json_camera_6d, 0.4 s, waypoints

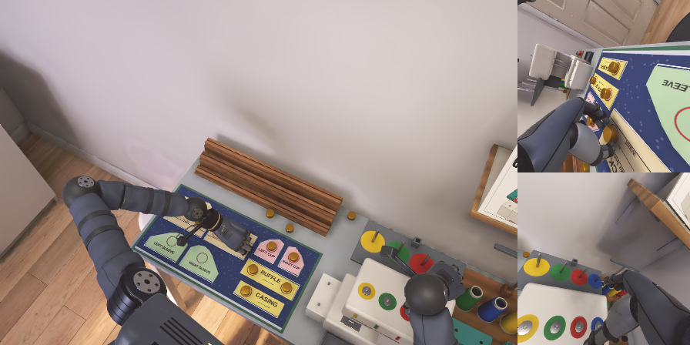R 378 262 990, 2 55 83, 80 -51 32, 96, tips 15 -12 123, 21 106 124, 4 106 125, -13 107 122, -28 104 102. L -57 227 1409, 33 26 91, -72 -56 42, 31, tips 15 -24 124, 24 -70 125, 7 -70 125, -10 -41 66, -21 -38 59. Camera 2085, -2 -55 -83
{"right": {"position": [0.378, 0.262, 0.990], "rotation": [-0.605, -0.658, 0.448, 0.796, -0.513, 0.322], "gripper": 0.096, "thumb": [0.015, -0.012, 0.123], "index": [0.021, 0.106, 0.124], "middle": [0.004, 0.106, 0.125], "ring": [-0.013, 0.107, 0.122], "little": [-0.028, 0.104, 0.102]}, "left": {"position": [-0.057, 0.227, 1.409], "rotation": [-0.617, 0.787, -0.003, -0.715, -0.559, 0.419], "gripper": 0.031, "thumb": [0.015, -0.024, 0.124], "index": [0.024, -0.070, 0.125], "middle": [0.007, -0.070, 0.125], "ring": [-0.010, -0.041, 0.066], "little": [-0.021, -0.038, 0.059]}}

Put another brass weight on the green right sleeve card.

{"right": {"position": [0.378, 0.262, 0.990], "rotation": [-0.605, -0.658, 0.448, 0.796, -0.513, 0.322], "gripper": 0.096, "thumb": [0.015, -0.012, 0.123], "index": [0.021, 0.106, 0.124], "middle": [0.004, 0.106, 0.125], "ring": [-0.013, 0.107, 0.122], "little": [-0.028, 0.104, 0.102]}, "left": {"position": [-0.042, 0.209, 1.389], "rotation": [-0.594, 0.804, -0.015, -0.738, -0.538, 0.407], "gripper": 0.034, "thumb": [0.015, -0.022, 0.124], "index": [0.024, -0.072, 0.125], "middle": [0.007, -0.072, 0.125], "ring": [-0.010, -0.040, 0.066], "little": [-0.021, -0.039, 0.059]}}
